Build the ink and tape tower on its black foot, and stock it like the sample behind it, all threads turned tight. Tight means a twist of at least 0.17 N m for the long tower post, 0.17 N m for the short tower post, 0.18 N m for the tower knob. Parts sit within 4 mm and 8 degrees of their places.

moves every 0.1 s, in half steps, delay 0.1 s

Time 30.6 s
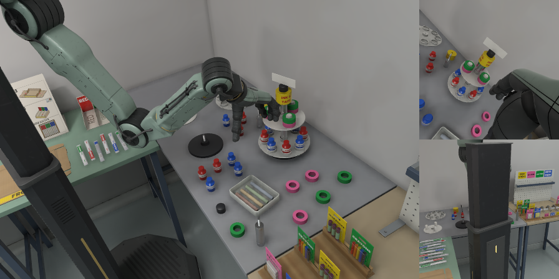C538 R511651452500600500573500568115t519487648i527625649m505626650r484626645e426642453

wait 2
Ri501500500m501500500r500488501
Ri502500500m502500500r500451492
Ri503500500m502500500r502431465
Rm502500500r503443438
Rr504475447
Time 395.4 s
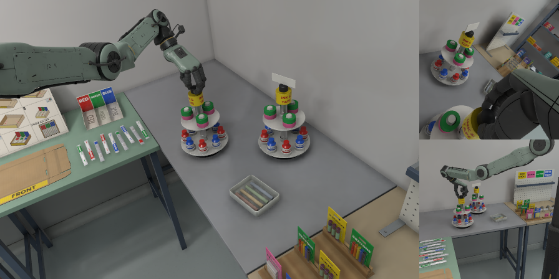C538 R464652522501600501568500427024t519534649i531577649m508576649r486552568e412588460

hold
R502500501500500500500
hold
hold
R503500500
Rt504510498i499496499m500496499
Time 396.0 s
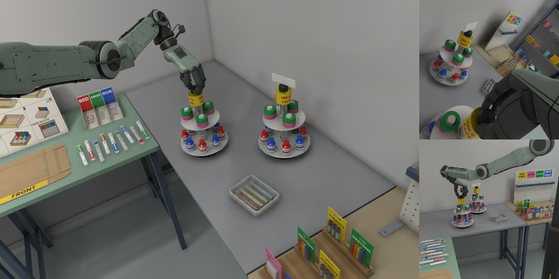C538 R464652522501600501568500426024t519534649i531577650m508577649r486552568e412587460

Rt501503500i500499500m500499500
R504500498498498503500t500499500i500501500m500501500
R504500498
R503500500499494502500i500501500m500501500
R503500500499480502500t501500500i500502500m500501500
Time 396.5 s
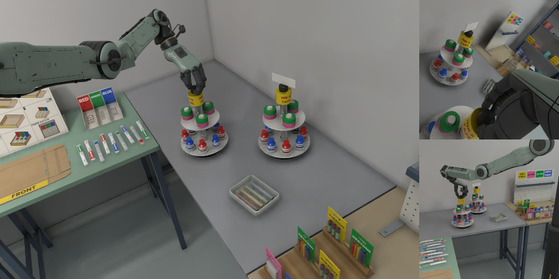C538 R464651522500600501568500427027t518532649i531578650m508578650r486552568e412587460

R501500498499468502500t501498500i500504500m500503500
R500500497500464500500i500502500m500503500
R498502499500456500500t500499499
R498502499498448499500
R498500499500442500500
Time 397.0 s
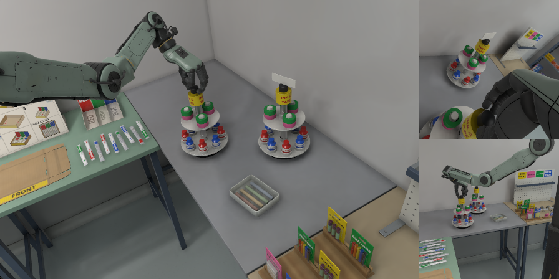C538 R465651522499600500587501450033t519529649i531581650m508581650r486552568e409602452

R498500499500436500500
R500502500500426500500r500499503
R500502500501422498500i500501500m500501500r500498506
R501500498503422500500r500499506
R501500498502424501500r500499506
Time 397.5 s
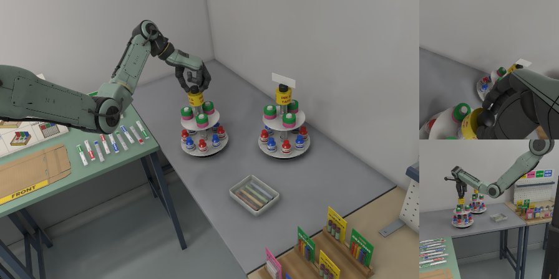C538 R464651522500600499599500512033t519529648i531581650m508582650r486551571e406619437

R500500500502424501500r500499505
R502502501502426501500r500498505
R502502501502428501500
R500500500500428503500
R500500500500428503500
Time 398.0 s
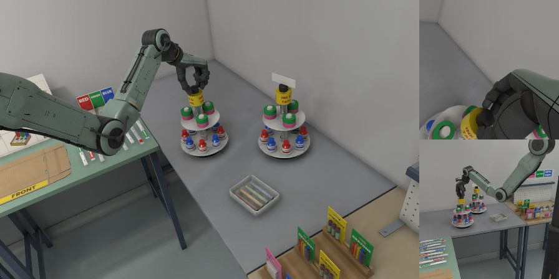C538 R465651522501600500567500574034t519529648i531582650m508582650r487548579e410626426

R502500501502428501500
R500500500500430503500
R500500500500430503500
R502500501500428503500
R500500500500426503500
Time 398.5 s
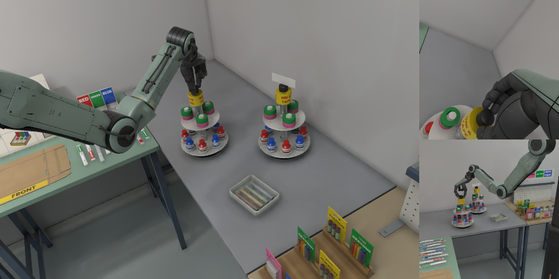C538 R464651522501600500505500600034t519529648i531582650m508582650r486548580e420622425

R500500500499424502500
R500500500499424502500
R500498500500434503500
R501498498500446503500
R500498500499450502500
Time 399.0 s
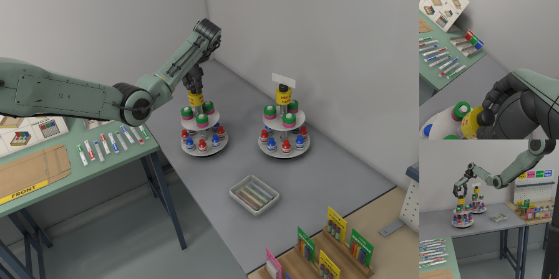C538 R464652522501600500441500580034t519529648i531582650m508582650r486548580e433607434

R500498500497454500500
R500498500500460500500
R498498499500470500500
hold
hold
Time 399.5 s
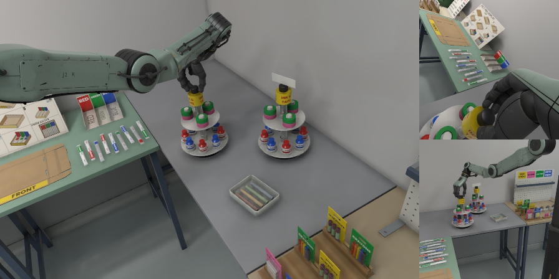C538 R464652522500600500414500551034t519529648i531582650m508582650r486548580e440590444

R501500498500500500500
hold
hold
Rt500502500i500498500m500497500
R500500500500502500500t500504500i500496500m500495500
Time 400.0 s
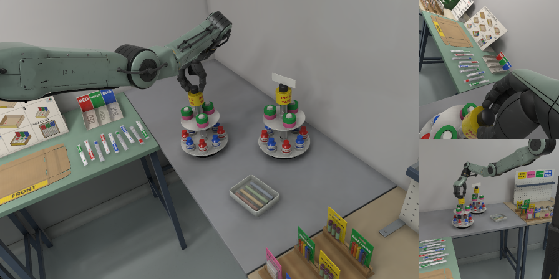C538 R465651522500600500413500550034t519529648i531582650m508582650r486548580e440588444

Rm500495500
R500500500500504500500t500503501i500496500m500495500
R500500500500518500500t500503501i500501500m501500500
R500502500500532500500t501502500i500499500m500498499
R500502500500538500500t501506498i499497499m500496498r500500497
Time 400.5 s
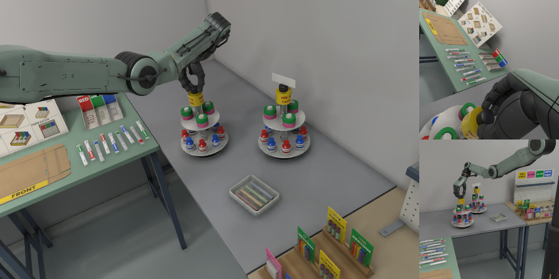C538 R464651522500600500421500561027t519533649i531579650m508578650r486548580e438596441

R500500500500546500500t502511496i499494498m499493497r500500496
R498500499500556500500
R498500499500560500500t502511497i499493499m500493498r500500497
R500498500500566500500r500500497
R500500500500572500500r500500497
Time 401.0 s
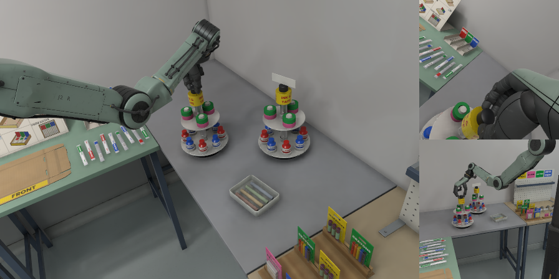C538 R465652522500600500463500593024t519534648i531578650m508576650r487548574e429614431

R498500499501574498500r500501497
R498500499500574497500r500501497
R500500500498574499500
R499500502500574500500t501512497r500501497
R499500502500572500500
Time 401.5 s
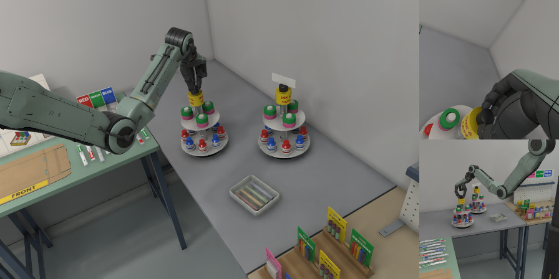C538 R465652522500600500525500597024t519534648i530577650m508576650r487549570e418623425

R500500500498570499500
R499502502498570499500r500502499
R499500502498572499500
R499500502498572499500
R500502503498572499500
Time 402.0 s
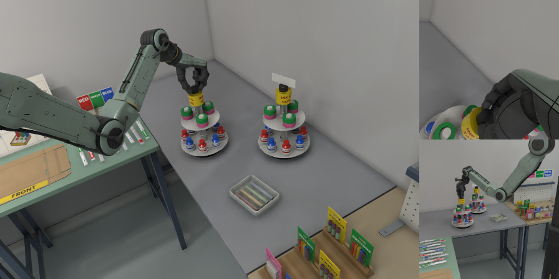C538 R464652522500600501581500559024t519533648i530577650m508576650r486552568e409626426

R500500503497574500500
R500500503497576500500
R502500501497576500500
R502500501497576500500t503513497i500496498m500496498
R502500501497574500500
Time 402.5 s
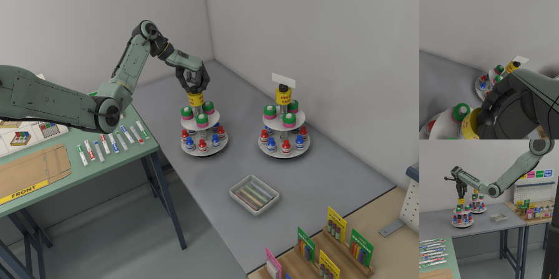C538 R464652522500600501600500492024t518533648i530576650m508576650r486552568e406617439

R502500501497564500500
R502500501497554500500
R502500501499550502500
R502500501499546502500t505513497
R502500501499542502500
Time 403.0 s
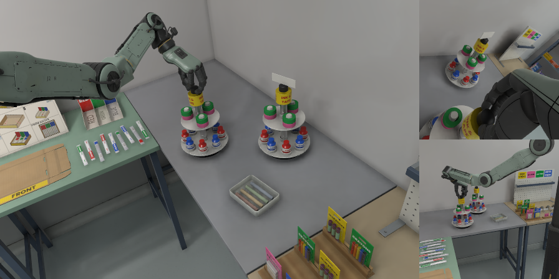C538 R464652522500600500581500441024t518533648i531577649m508576649r486552568e409600454

R503500500499534502500
R503498500499518502500
hold
hold
R501500498500500500500
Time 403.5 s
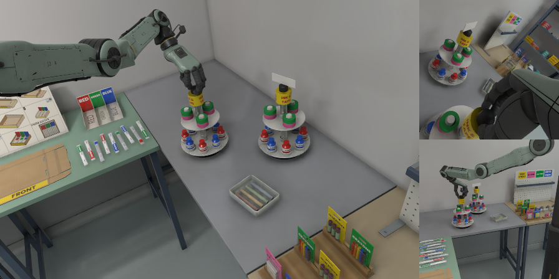C538 R464652522501600500567500426024t518533648i531577649m508576649r486552568e412586461

hold
hold
hold
R503500500499498502500t503510498i499496499m499496499
Rt501503500i500499500m500499500
R503500500500496503500t500499500i500501500m500501500
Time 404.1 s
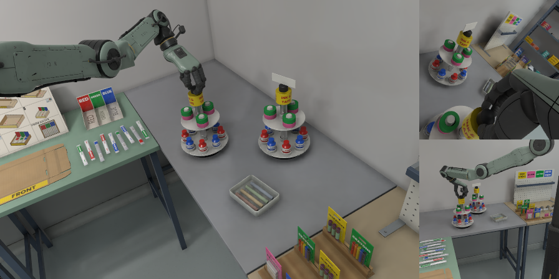C538 R464652522501600500568499426025t519533648i531577649m508576649r486552568e412587460

R503500500500492503500
R503500500499480502500i500501500m500501500
R502502501499468502500t501500500i500502500m500501500
R500502500499464502500t501499500m500502500
R498500499500458500500
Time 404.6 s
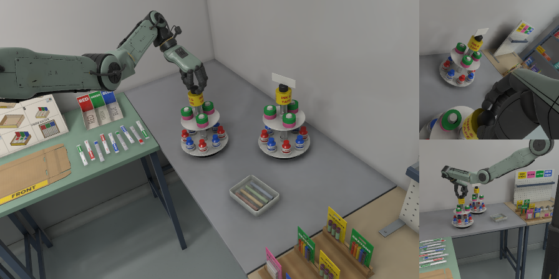C538 R465652522500600500580500440029t519530648i531579649m508578650r486552568e411595457

R500500497500448500500
R500502497500442500500
R500502500500436500500
R500502500500426500500
R500500500502422501500
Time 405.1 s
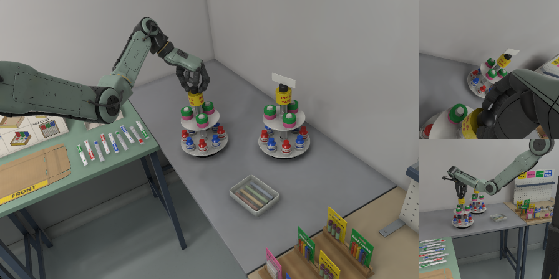C538 R464652522500600499599500490031t519529648i531580649m508579650r486552568e407612444

R500500497502422501500t500501500i500501500m500502500r500498505
R500500500502422501500i500502500m500503500r500499506
R500502500502424501500r500499506
R500500500502426501500r500499506
R500500500502428501500r500498505
